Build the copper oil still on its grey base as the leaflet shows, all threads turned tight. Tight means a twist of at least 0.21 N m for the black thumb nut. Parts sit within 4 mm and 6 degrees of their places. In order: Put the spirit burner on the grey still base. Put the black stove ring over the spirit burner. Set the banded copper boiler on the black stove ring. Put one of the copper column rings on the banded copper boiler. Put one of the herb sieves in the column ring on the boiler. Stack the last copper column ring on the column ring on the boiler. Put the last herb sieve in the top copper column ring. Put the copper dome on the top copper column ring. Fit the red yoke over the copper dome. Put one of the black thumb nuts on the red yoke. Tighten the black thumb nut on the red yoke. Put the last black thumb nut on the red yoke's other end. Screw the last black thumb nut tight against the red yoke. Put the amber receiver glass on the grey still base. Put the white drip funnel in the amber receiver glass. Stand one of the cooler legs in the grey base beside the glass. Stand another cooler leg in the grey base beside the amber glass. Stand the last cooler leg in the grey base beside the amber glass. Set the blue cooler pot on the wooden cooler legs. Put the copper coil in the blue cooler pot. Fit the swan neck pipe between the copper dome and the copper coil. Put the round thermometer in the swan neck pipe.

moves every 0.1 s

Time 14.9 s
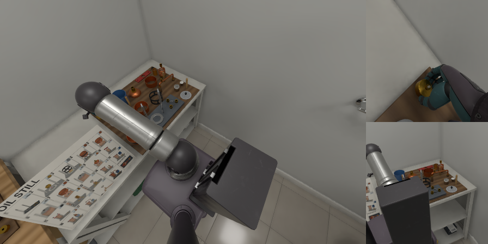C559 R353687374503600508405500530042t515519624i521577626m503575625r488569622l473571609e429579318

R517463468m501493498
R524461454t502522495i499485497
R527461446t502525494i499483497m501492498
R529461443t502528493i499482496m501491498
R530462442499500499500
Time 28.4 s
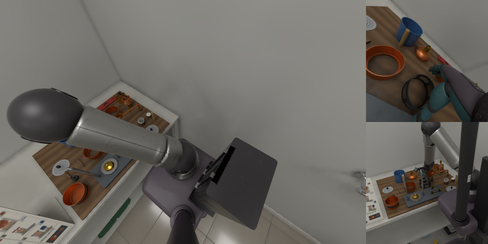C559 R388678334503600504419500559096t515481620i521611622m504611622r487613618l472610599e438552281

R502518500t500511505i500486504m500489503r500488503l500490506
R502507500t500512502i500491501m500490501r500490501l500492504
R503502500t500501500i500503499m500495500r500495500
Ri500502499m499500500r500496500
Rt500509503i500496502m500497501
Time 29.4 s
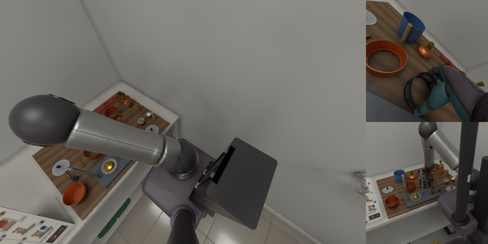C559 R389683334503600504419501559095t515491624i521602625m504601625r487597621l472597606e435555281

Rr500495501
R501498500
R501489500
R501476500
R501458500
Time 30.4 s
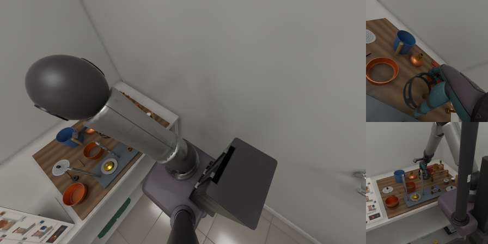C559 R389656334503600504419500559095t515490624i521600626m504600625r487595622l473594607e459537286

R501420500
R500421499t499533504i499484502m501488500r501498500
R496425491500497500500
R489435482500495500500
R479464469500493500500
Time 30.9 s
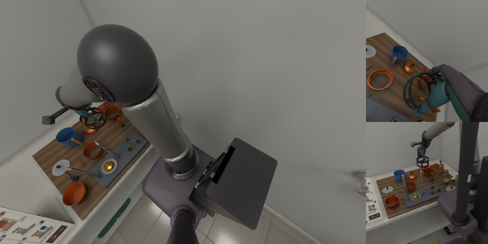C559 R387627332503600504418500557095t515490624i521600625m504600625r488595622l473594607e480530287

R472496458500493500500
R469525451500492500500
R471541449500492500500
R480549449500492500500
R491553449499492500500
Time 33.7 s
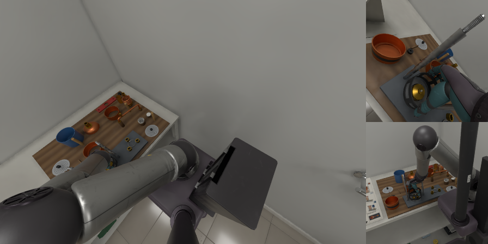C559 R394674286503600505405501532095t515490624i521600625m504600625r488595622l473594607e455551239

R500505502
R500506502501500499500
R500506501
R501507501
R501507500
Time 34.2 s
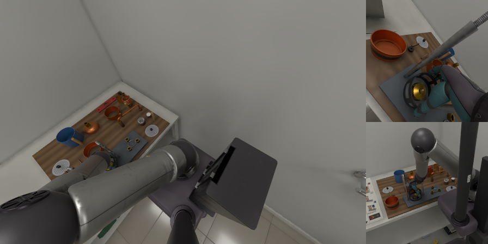C559 R394677287504600506405502532095t515490624i521600625m504600625r488595622l473594607e453553238

R501507500
R501506501
R501504501t500532504i499485502m501487500r500497500
R501499500
hold
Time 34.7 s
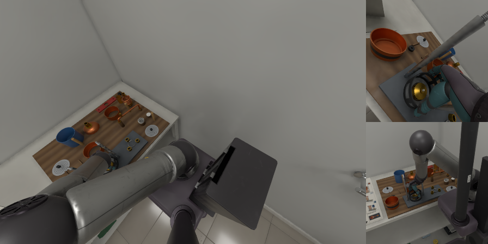C559 R394678287504600506405502532095t515490624i521600625m504600625r487595622l473594607e451555237

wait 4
Rt500523504i499489502m501490500
Rt500508502i500496501m500497500r500499500
Rt500499500i500501500m500501500r500501500l500501500
Rt500498499i500503500m500503500r500504500l500503499
Rt500496498i500504499m500505500r500505500l500504498
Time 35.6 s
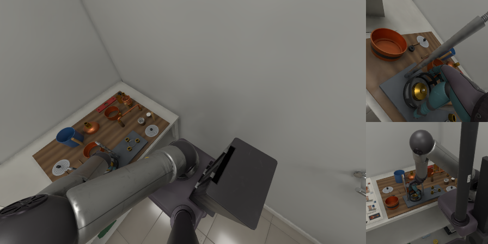C559 R394678286504600506405502532096t515487623i521603625m504602625r487597622l473595607e451555237

Rt500486493i500513494m500516494r500517496l500514492
Rt499489494i500515492m500514494r500516495l500513492
Rt500495496i500510493m500508495r500513495
Rt500501500i500506496m500502499l499507495
Rt501501501i500501498
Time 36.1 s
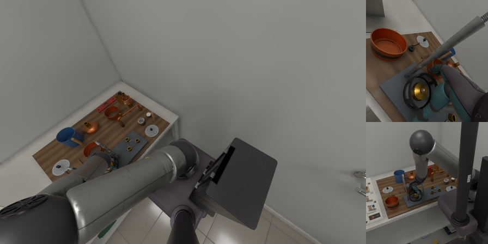C559 R394678286504600506405502532096t515477617i521615619m504616619r487616616l472611598e451555237

hold
hold
Rt500500499
R501499501
R501495501
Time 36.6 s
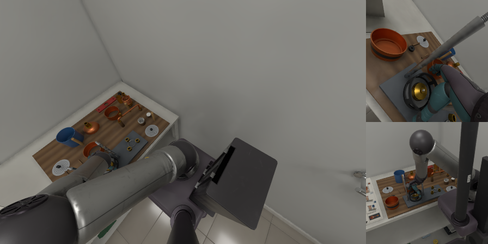C559 R394678286504600506405502532096t515478617i521616618m504617620r487617616l472614595e451555237

R501477501
R501457500
R501437499500501500500
R500425498500502500500
R494419492500505501500
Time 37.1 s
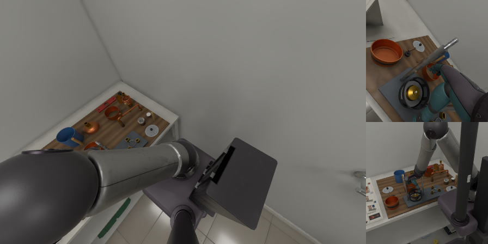C559 R394663286504600506405502533096t515478617i521616618m504617620r487617616l472614595e464539253

R486419484500507501500
R473436468499509501500
R461459453499510501500
R454490443499510501500
R451516440499510501500
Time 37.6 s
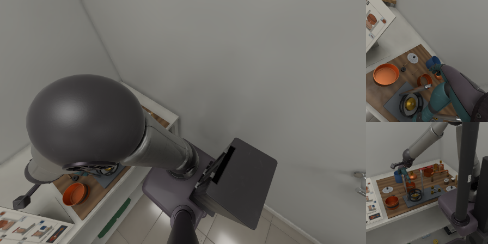C559 R382640274503600505410501543096t515478617i521616618m504617620r487617616l472614595e475532265

R454537443499510501500
R458551449499510501500
R466563458499510501500
R474570468499510502500
R484567480500508502500
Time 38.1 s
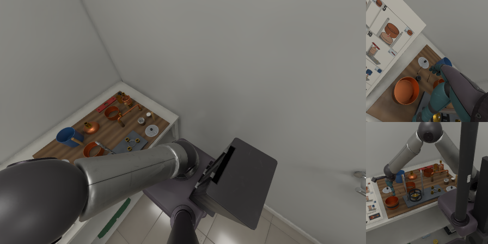C559 R367659255503600504416501555096t515478617i521616618m504617620r487617616l472614595e455547245

R492558490
R498538496500503501500
R501521499
hold
hold
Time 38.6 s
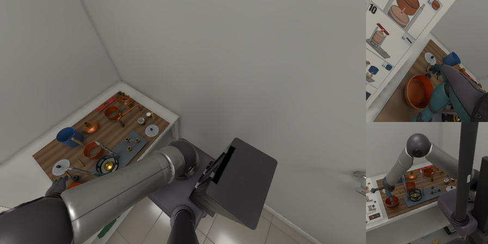C559 R365675252502600504419500559096t515478617i521616618m504617620r487617616l472614595e448558236

hold
hold
R501511500t500508505i500489506m500488506r500489506l500490507
R501522500t500511507i500488507m500487506r500488506l500489508
R501524500t500510505i500488506m500487504r500488504l500491506
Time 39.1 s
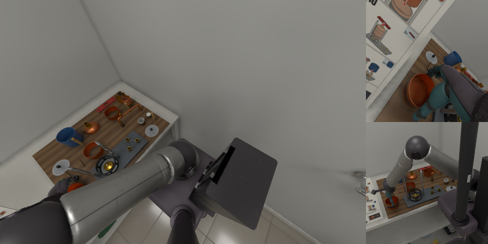C559 R365679252503600504419500559096t515485622i521607624m504605625r487606621l472604602e447560235

R501516500t500514503i500488502m500489500r500489501l501491505
Rt500512502i500492501m500499500r500495500l501493504
R502501500t500502500i500499500m500500501r500495500l500496502
Rt500511503i500493503m500495501
Rt501525504i500483504m500489501
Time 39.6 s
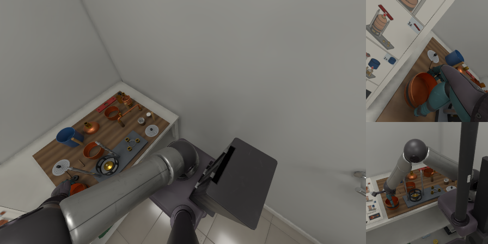C559 R364681252502600504419500559096t515491624i521603625m504602626r487597621l472597606e446563233

Rt501538503i499476504m500487500
R501500500i499477503m500489500
Rt502541502i499475501m500486499r500496500l500497501
Rt502540502i499475502r501494501
Rm501486500
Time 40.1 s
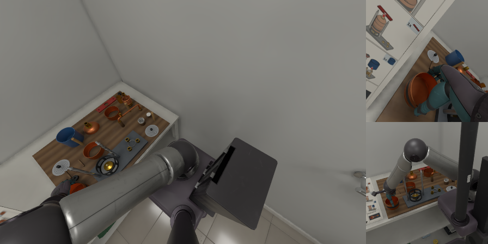C559 R364681252503600503419500559094t515492624i521600625m503601625r487596622l472594607e446563234

hold
R502498500
R502489500
R502477500
R501458500e514473518
R501442501
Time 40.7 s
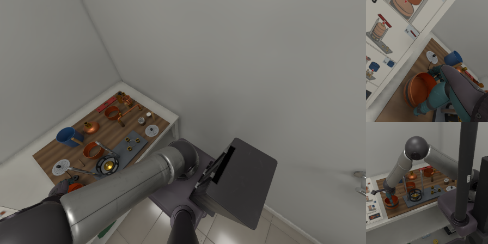C559 R365677252503600503419500559094t516492624i521600625m504600625r487595622l472594607e448559236

R501429501
R503423502
R505421505
R509422509t499541502
R513423513
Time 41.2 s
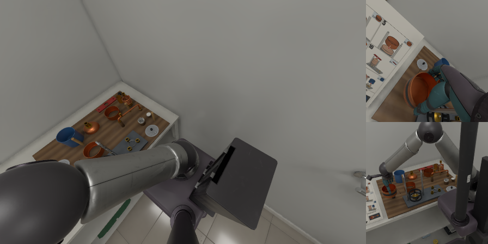C559 R365649253502600503419500559094t516492624i521600625m504600625r487595622l472594607e459544248

R516425517
R519426520
R520427523
R522428524
R523429526
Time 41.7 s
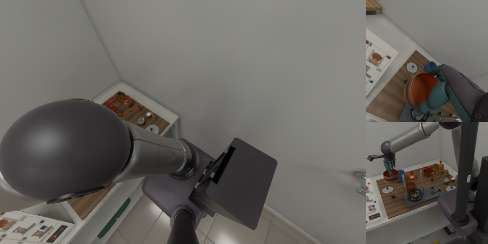C559 R372621260502600503419500559094t516492624i521600625m504600625r487595622l472594607e474533262

R526432529500499500500
R530438534
R537453542
R542472548
R542500548
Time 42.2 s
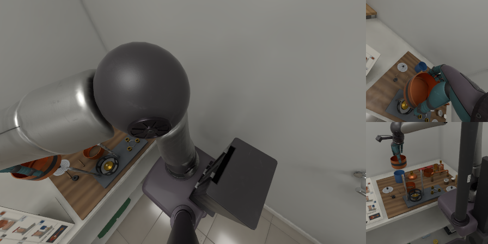C559 R383600274502600503419500558094t516492624i521600625m504600625r487595622l472594607e492528275

R539525543
R529548531
R519562520
R510570510
R505574505t499540502m501486500r500496500
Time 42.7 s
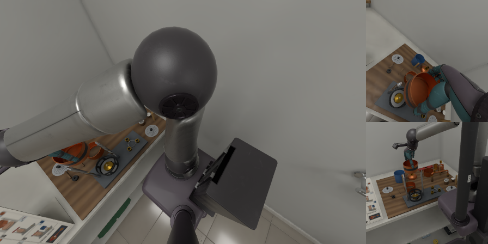C559 R394617286502600504419500558094t516492624i521600625m504600625r487595622l472594607e497527279

R503575502
R502575501
R502574500500500500500e446513460
R502572500
R503565500
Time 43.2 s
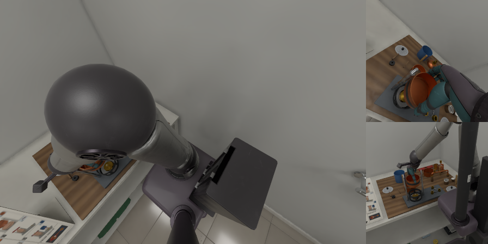C559 R394647286502600504419500558094t515492624i521600625m504600625r487595622l472594607e478531266

R503554501
R503535501
hold
hold
hold
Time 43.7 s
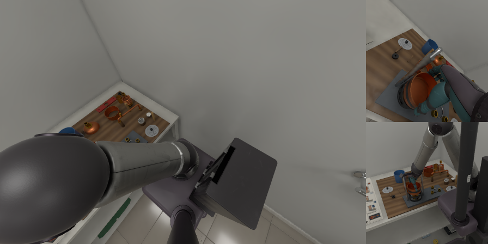C559 R394661287502600504419500558094t515492624i521600625m504600625r487595622l472594607e466538252

hold
hold
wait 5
R501499500500500499500
R501501500500500498500
R500503500
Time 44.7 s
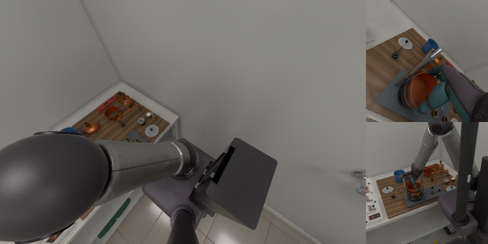C559 R394662286504600504419501558094t515492624i521600625m504600625r487595622l472594607e466538253

R501504500
R501505500
R502506500
R502506501
R501506500
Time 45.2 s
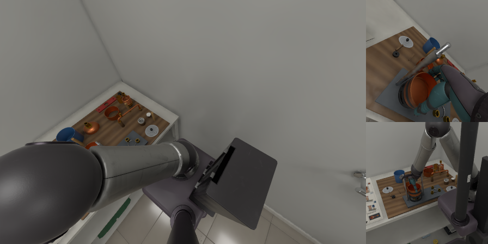C559 R394665286504600504419501558094t515492624i521600625m504600625r487595622l472594607e463540251

R501506500
R501506500
R501504501500500500500
R501498500
hold
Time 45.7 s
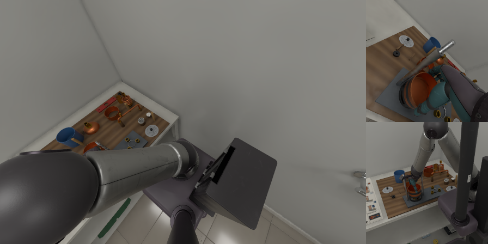C559 R394666286504600504419502558094t515492624i521600625m504600625r487596622l472594607e462542249

Rt500539502r502495500
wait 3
Rt500538503i498478502l501499501
R501500501t500518503i499489501m500494500r500498500l500501500
R501499501t500499500i500501500m500501500r500501500
Rt500498499i500502500m500503500r500503500l500502499
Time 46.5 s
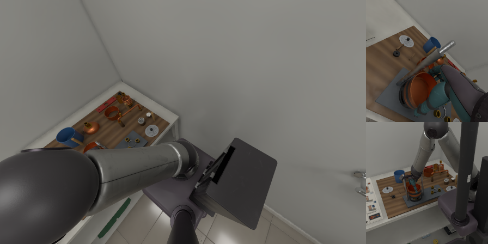C559 R394666286505600504419502558096t515490624i521601625m504601625r487596621l472595607e462541250

Rt500497499i500503500m500504500r500504500l500504498
Rt500492496i500511495m500511496r500516497l501508496
Rt500487492i500515492m500513494r500516495l499521487
Rt500490494i500511494r500514495l499517489
Rt500496498i500504498
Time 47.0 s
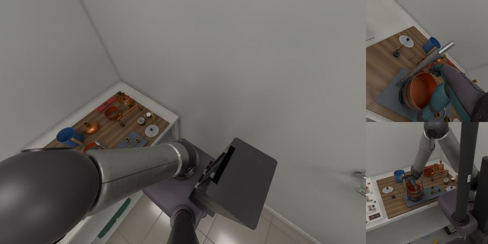C559 R394666286504600504419501558096t515477617i521616618m504615620r487614617l472612597e462541250

Rt502500500
hold
R500486502500501500500t500501500
R498465505500502501500
R487454518500504501500
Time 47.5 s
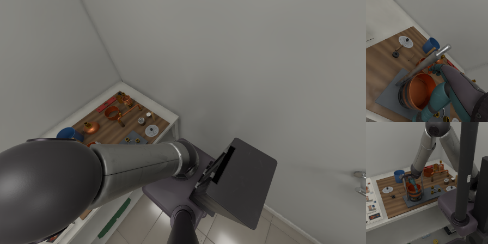C559 R394663287504600504419501559096t516478617i521616618m504616619r487617616l472614595e464539254

R474459537500505501500
R460477554500506500500
R451496565500507500500
R449509571500507500500
R452516576500507501500
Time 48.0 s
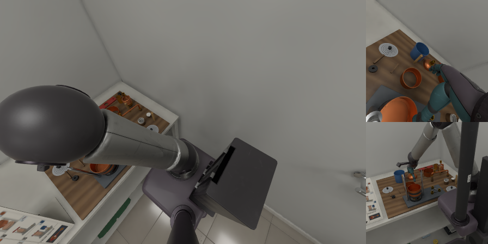C559 R379654305505600503424501565096t516478617i521616618m504616619r487617616l472614595e458538270

R460519580500507501500
R469520584500507502500
R481520587500508502500
R492520589500508502500
R503520590500508501500
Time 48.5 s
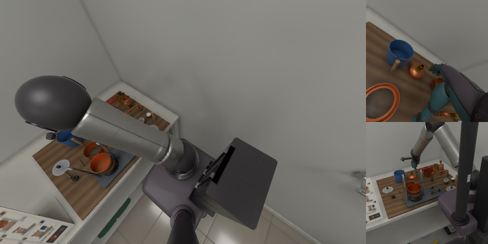C559 R367662337504600503431501572096t516478617i521616618m504616619r487617616l472614595e442548287

R511520590500507501500
R517519589500507501500
R520518587500507502500
R518522572500506501500
R514529550501505501500
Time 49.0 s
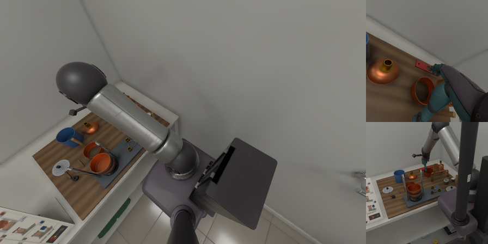C559 R372670370503600502438501579096t516478617i521616618m504616619r487617616l472614595e440557309

R508529528
R504520512
hold
hold
hold
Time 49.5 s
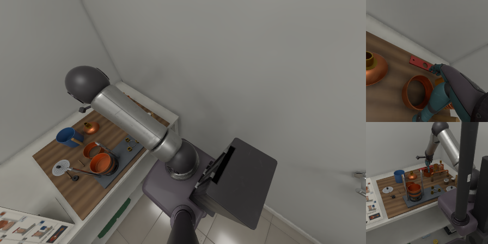C559 R374677377503600503440500580096t516478617i521616618m504616619r487617616l472614595e437562313

R501502500i500498501m500499501r500498501l500499501
R501513500t500510506i500487507m500489506r500487506l500489508
R501523500t500511506m500488506r500487505
R501524500i500486505m500488504r500488503l500489507
R501516500t500513502i500488501m500489501r500493501l501490505
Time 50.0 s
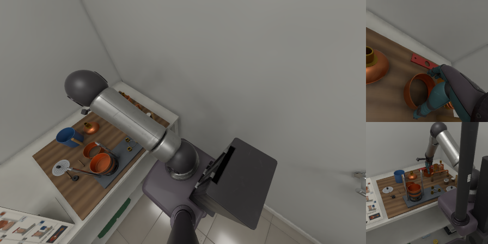C559 R374682378503600503440500580096t515488623i521602625m504604625r487603621l472603603e434566313

R502506500499500500500i500496500m500495500r500494500
R502502499t500498499i500503499m500495500r500494500l500499501
Rt500509502i499494502r500496500l500500501
R501500500500500500500t500524504i499483504m500491501
Rt501539503i499479504m500489501
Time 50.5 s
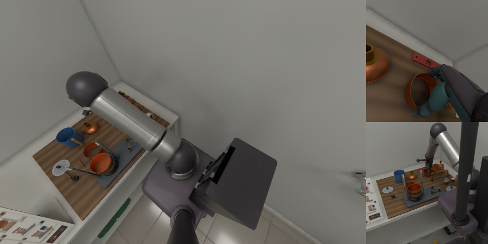C559 R374684377503600502440500580095t515490623i521600626m504599625r487596621l473596606e434567314

Ri499481503
Rt502542503i499475501m501484500r500495500l500497501
Ri499474501m501483499r500494501
hold
hold
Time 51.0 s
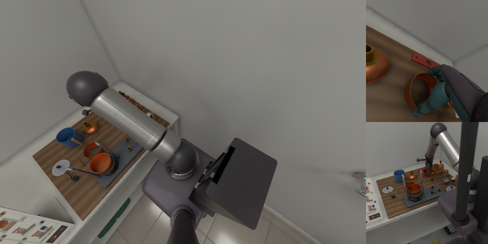C559 R373683378503600502440500580094t515490624i521599625m504599625r487594622l473589609e434567314

R502490499
R503478497
R505461489501498501500e521471495
R506448478501496501500t500542502i499478501r501497500e529460488
R509443463500495500500
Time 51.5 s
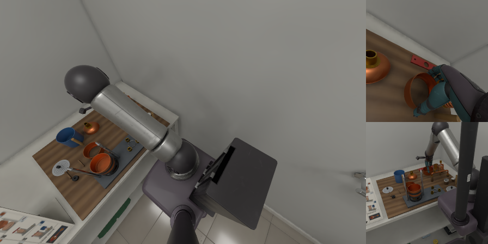C559 R375675375503600502439500579094t516490624i521599625m504599625r487593622l474589609e439560312

R512444452500495500500
R513447444500495500500
R515449441500495500500t499542503
R515450440500495500500
R515450441500495500500
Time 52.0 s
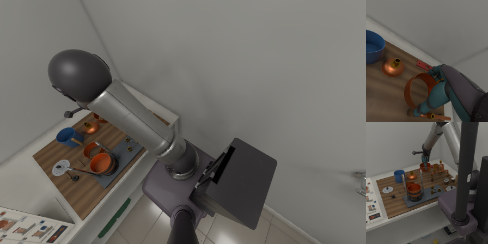C559 R379655355503600503434499575094t516490624i521599625m504599625r487594622l473589609e452543298

R515450441499495500500
R515450441499494500500
R515450440499494500500
R515450440500494500500t498542503
R515450440500495500500
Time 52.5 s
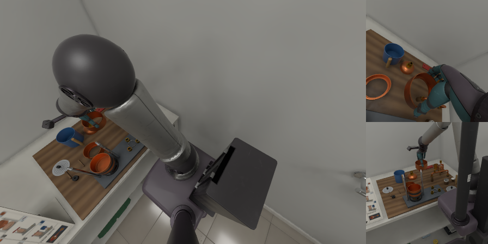C559 R384636332502600503428499570094t515490624i521599625m504599625r487594622l473590609e471532287

R515450441500495499500
R515450441500495499500
R515451441500494500500
R515450440499494500500
R515453440499495500500
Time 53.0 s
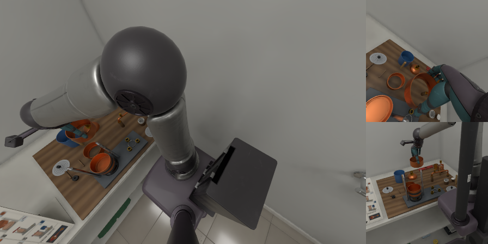C559 R389617309502600504424499565094t514490624i521599625m504599625r487594622l473590609e491528281

R515463439499495500500
R515481440500495500500t501542503
R512512452500495500500
R508541469500496500500
R504562485
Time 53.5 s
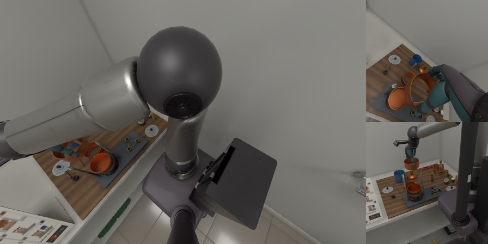C559 R394613288501600504420499559094t515490624i521599625m504599625r487594622l473590609e498527280

R502572495
R501575498
R502575499499499500500
R502567499
R503556500
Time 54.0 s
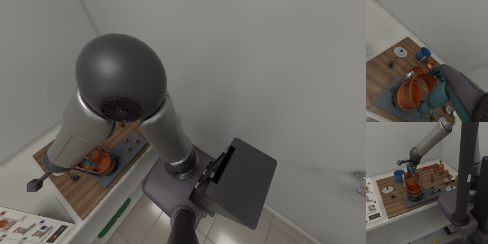C559 R394642287502600503419499558094t515490624i521599625m504599625r487594622l473590609e480529279

R502537500
R502519500
hold
hold
hold
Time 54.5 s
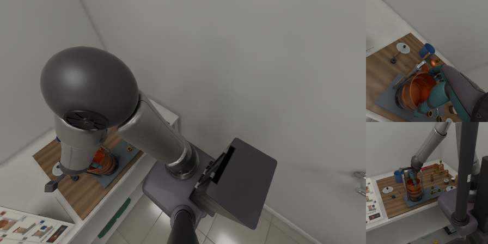C559 R394652287502600503419500558094t515490624i521599625m504599625r487594622l473591609e473531278

hold
hold
hold
R501498501
hold
hold
R501498501
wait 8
R501500500500500498500
R501502500500500496500
